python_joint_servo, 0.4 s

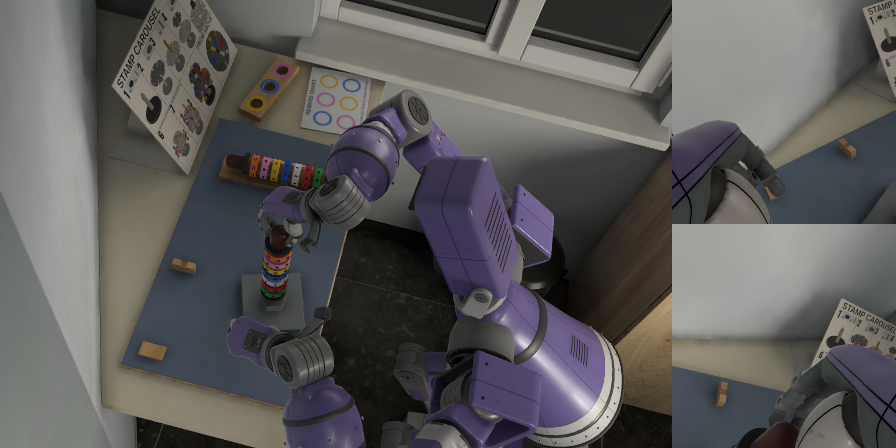R joints 164 14 -84 89 88 -111 96, 510 0 298, 0 0 -100, 90 -43 0, 27, tips 15 26 124, 24 68 125, 6 68 125, -10 43 56. L joints 142 65 -67 113 97 -81 51, 499 186 247, -5 -34 -94, -99 14 0, 38, tips 15 -11 124, 15 -83 125, 6 -44 74, -10 -40 66. Torso joints 243. Base. Camera 390 740 1539, 2 -54 -84, -97 -21 12
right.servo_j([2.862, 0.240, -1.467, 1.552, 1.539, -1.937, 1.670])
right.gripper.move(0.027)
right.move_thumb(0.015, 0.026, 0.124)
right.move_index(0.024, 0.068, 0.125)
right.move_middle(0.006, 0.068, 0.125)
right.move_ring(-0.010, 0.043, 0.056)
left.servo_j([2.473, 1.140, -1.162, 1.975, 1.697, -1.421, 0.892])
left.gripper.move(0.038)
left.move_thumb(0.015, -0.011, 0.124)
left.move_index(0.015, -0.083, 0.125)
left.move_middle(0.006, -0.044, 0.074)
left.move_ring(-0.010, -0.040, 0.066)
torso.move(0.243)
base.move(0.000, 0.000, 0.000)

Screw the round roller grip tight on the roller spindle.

right.servo_j([2.805, 0.345, -1.389, 1.649, 1.513, -1.793, 1.370])
right.gripper.move(0.034)
right.move_thumb(0.015, 0.022, 0.124)
right.move_index(0.024, 0.072, 0.125)
right.move_middle(0.006, 0.072, 0.126)
right.move_ring(-0.010, 0.042, 0.056)
left.servo_j([2.472, 1.140, -1.162, 1.975, 1.696, -1.420, 0.892])
left.gripper.move(0.037)
left.move_middle(0.006, -0.044, 0.073)
